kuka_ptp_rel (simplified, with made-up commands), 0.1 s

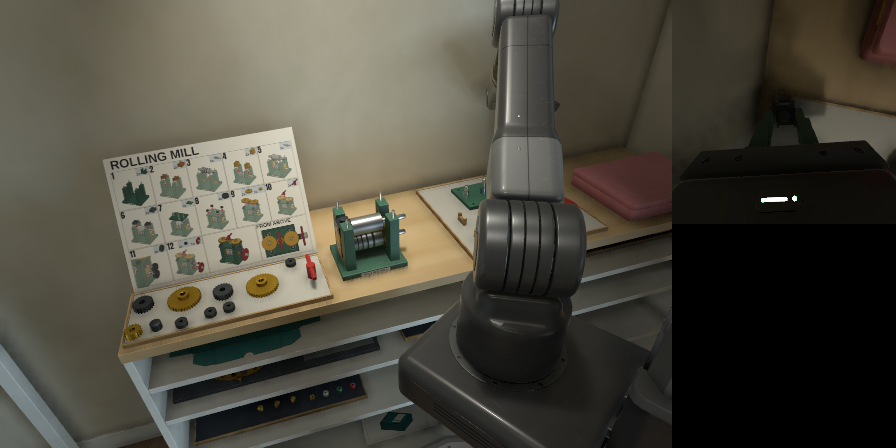R joints 59 68 53 -7 44 51, 357 -668 49, 5 -27 -96, -96 25 -12, 30. Torso joints 478. Camera -110 457 629, 63 -55 -55, -70 -71 -9

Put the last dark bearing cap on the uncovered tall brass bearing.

PTP_REL {A1 0.03, A2 0.06, A3 -0.07, A4 0.01, A5 0.00, A6 -0.03}
